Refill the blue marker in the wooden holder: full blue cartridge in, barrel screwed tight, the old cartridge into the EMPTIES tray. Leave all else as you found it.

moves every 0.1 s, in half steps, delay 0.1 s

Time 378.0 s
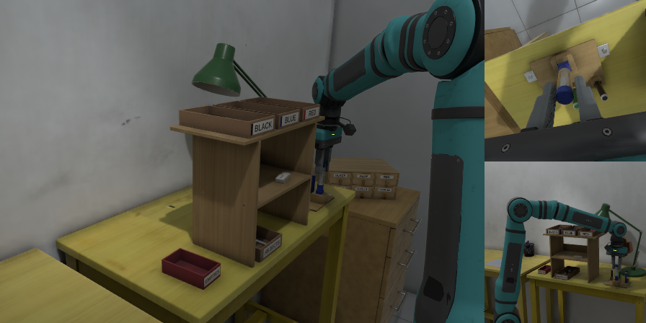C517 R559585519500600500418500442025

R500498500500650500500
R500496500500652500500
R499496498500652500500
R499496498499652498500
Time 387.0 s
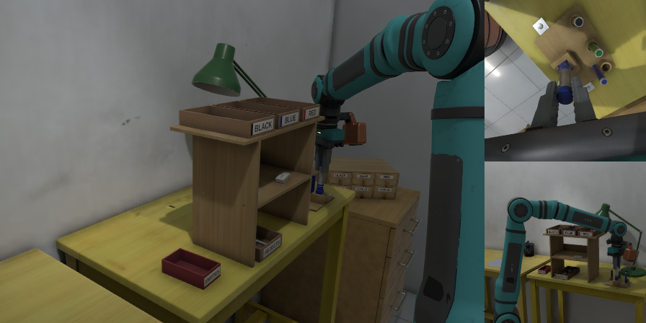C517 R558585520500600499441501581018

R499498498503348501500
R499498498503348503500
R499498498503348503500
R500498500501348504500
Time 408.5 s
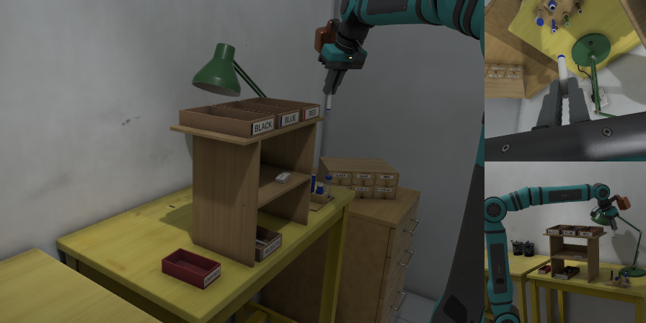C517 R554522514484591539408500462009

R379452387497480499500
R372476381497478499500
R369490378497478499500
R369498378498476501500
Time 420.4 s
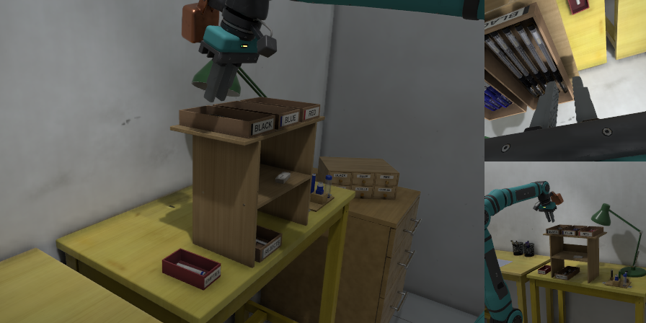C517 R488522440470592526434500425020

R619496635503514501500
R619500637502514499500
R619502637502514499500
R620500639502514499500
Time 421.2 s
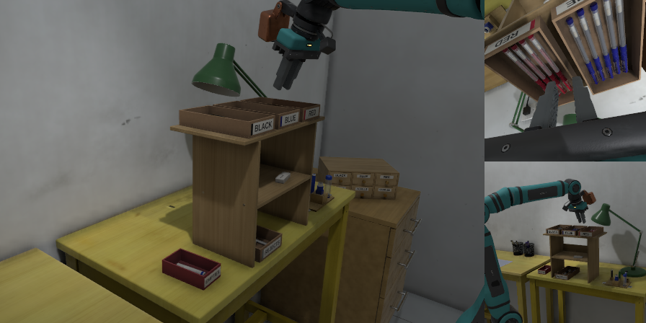C517 R522521481472591531425499434020

R619502637504514499500
R619506637501514497500
R615522636502514499500
R610544634502514499500
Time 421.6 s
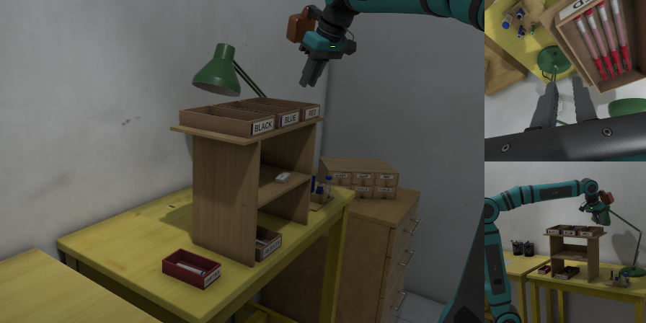C517 R541521503474591533420499440020

R593576623502512499500
R575608609502510499500
R549638586
R528658564
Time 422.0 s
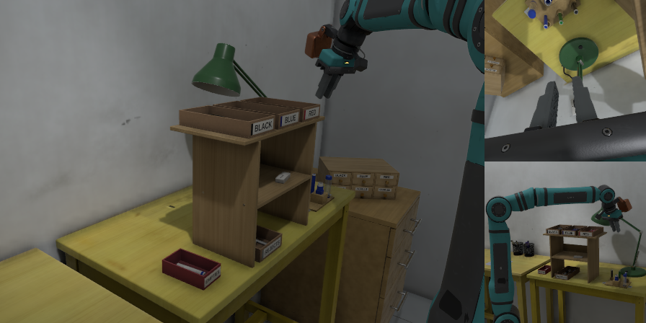C517 R556536524476590535416499446020

R510670545
R500676534
R494676530
R493672526
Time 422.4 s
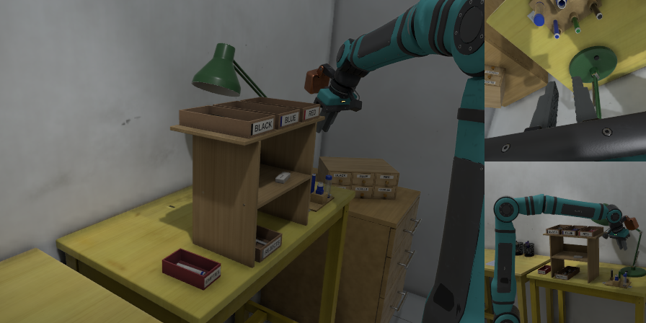C517 R557560531477590536416500446020

R493652522
R496626518500502500500
R498582511
hold
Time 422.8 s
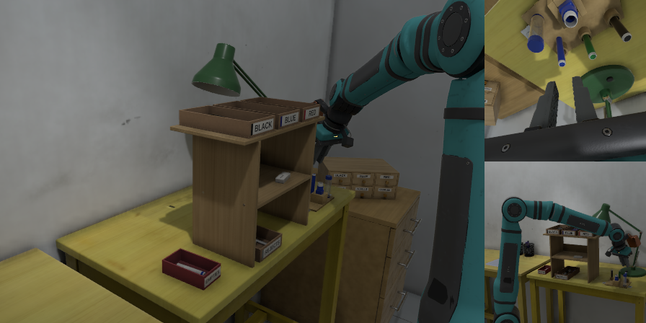C517 R556586535477591536416500446020

hold
R499502498
hold
hold
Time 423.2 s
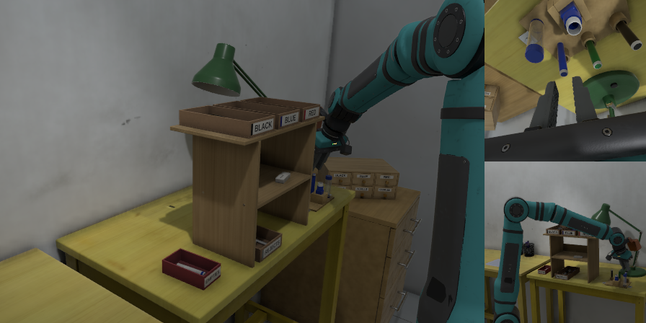C517 R556588535477590536415500447020

hold
hold
R497496499
hold
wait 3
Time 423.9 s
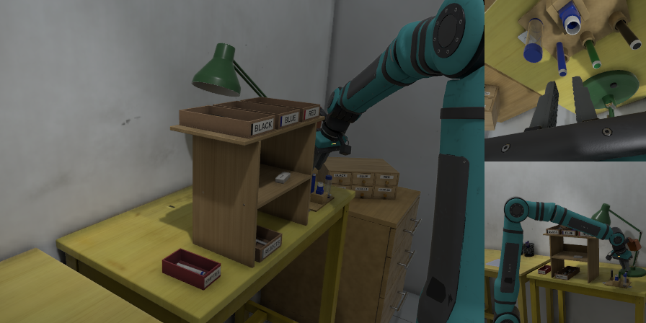C517 R556588535477591536415500447020

R501520497
R501542497
R501550497
R499544498
R499526496
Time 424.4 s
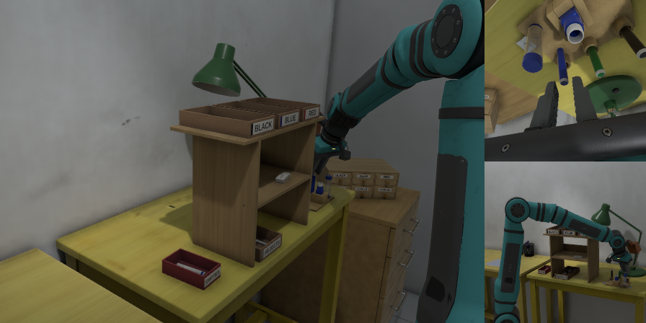C517 R556594535477591536415500447020

hold
hold
hold
hold
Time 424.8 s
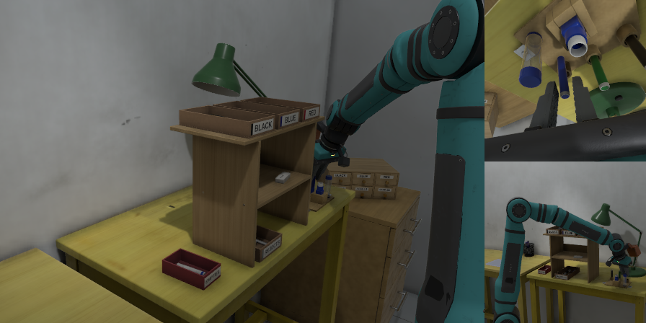C517 R556596535477591536416500447020

R502498499500500500487
hold
hold
R499498498
R499490498
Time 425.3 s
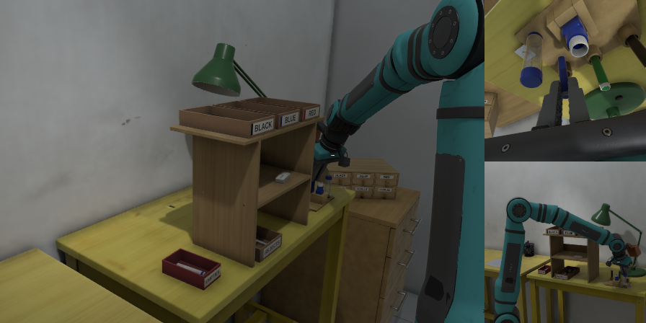C517 R556596535477591536416500447009

R499480498500500500497
R499458498500500500497
R499436498500500500497
R500412496500500500497
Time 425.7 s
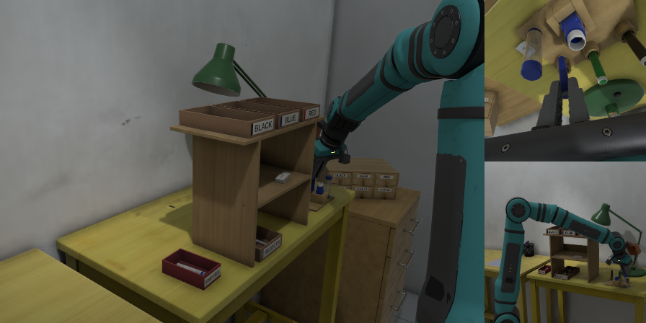C517 R556591535477591536415500447009

R500396489500500500497
R504402466500500500497
R509428433500500500497
R512468417502500499497
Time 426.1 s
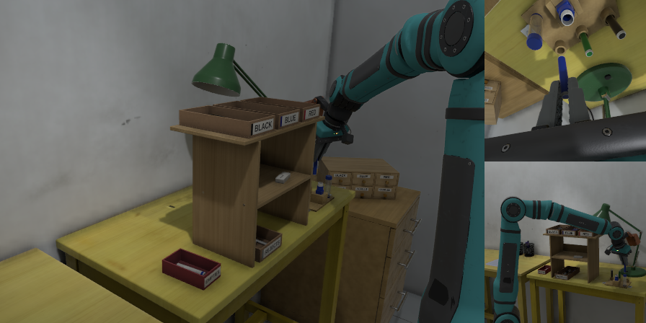C517 R556577531477591536415500447009

R510508424502500499497
R508528448500500500497
R505526473499500498497
R501512487500500500497
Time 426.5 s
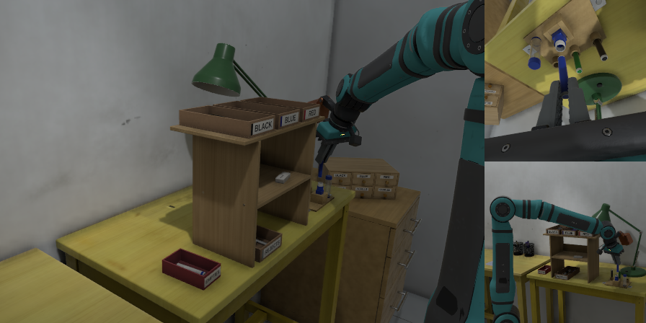C517 R558578522477590536415500447009

R500502494500500500497
R500498496500500500497
R499498498500500500497
R499500498500500500497
R501504497500500500497
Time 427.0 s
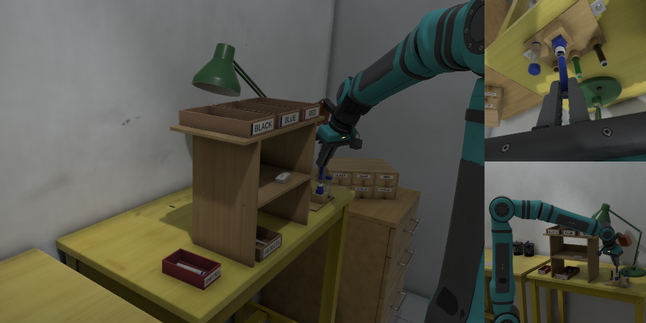C517 R558580521477590536415500447009

R503510497500500500497
R503514497500500500497
R503518497500500500497
R501518497500500500497
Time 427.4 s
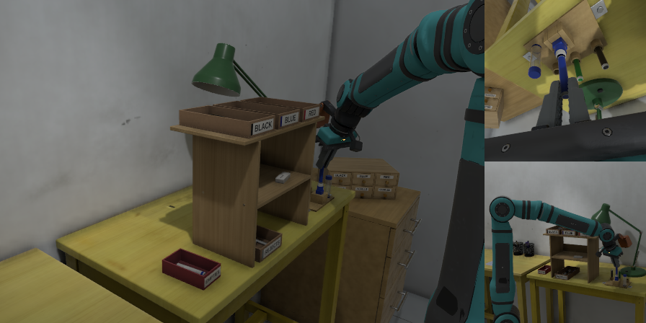C517 R558582521477591536415500447009

R501518497500500500497
R499520498500500500497
R499522498500500500497
R499522498500500500497
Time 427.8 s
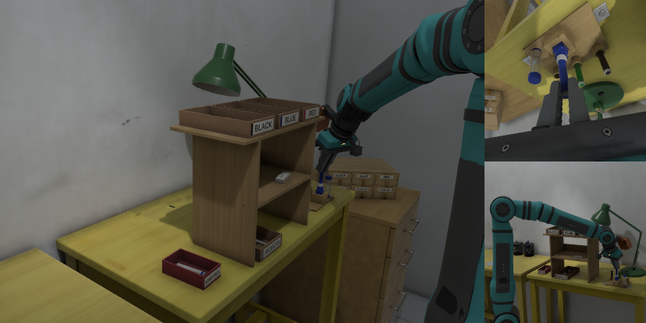C517 R558584520477590536415500447009

R501520497500500500497
R501516497500500500497
R501514497
R499506498497500499497
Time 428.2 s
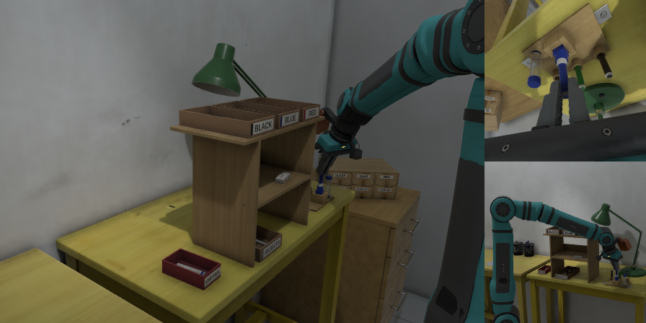C517 R558586520477590537415500447009

R499500498
R499498498
R499498498497500499497
R499498498499500498497
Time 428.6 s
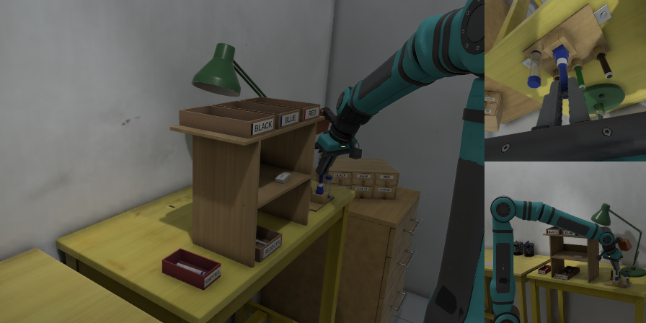C517 R558586520477590536415500447009

R499498498500500500497
R501498497500500500497
R501498497500500500497
hold
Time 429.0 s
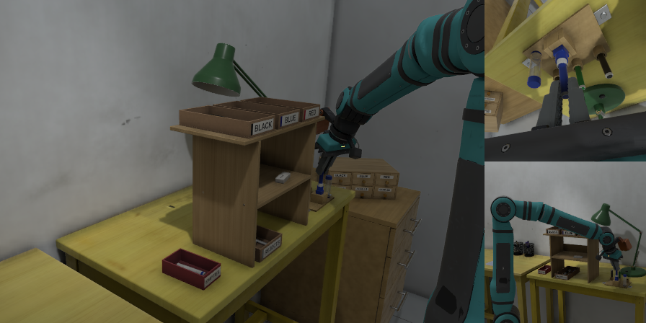C517 R558586520477591536415500447009

R499498498500500500520
hold
hold
hold
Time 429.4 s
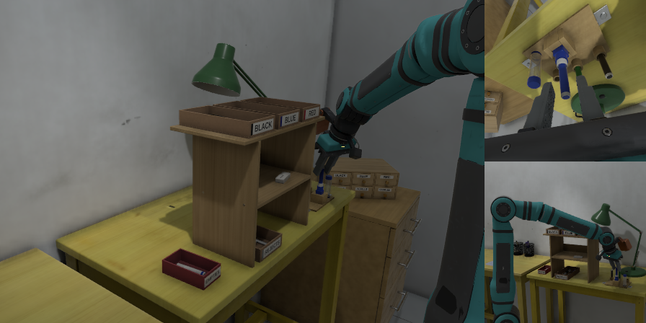C517 R558586520477591536415500447029

R501492497499498498500
R501466497495490491500
R504440499489478483500
R518436513479460472500
R532454529471446462500
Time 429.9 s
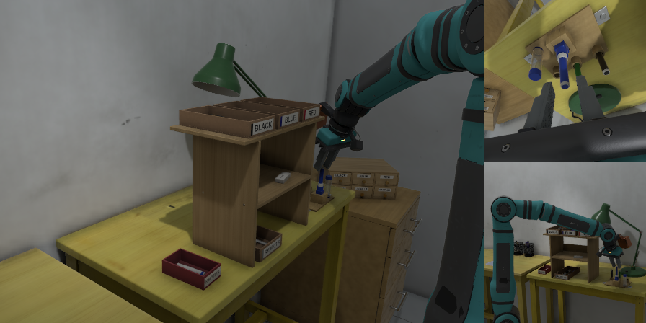C517 R559579521481594529421504438029

R545488545463436458500
R549516552460432462500
R538548539465444470500
R525570521476462481500
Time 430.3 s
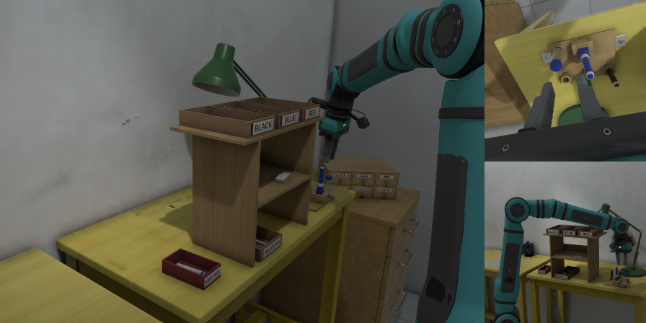C517 R566580528496600506448503414029

R510560505488480490500
hold
hold
hold
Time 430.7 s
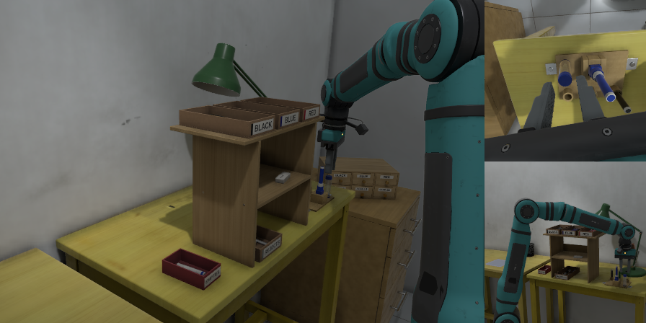C517 R567588529500600500456500410029

hold
hold
R499526498
R499550498
R499560498
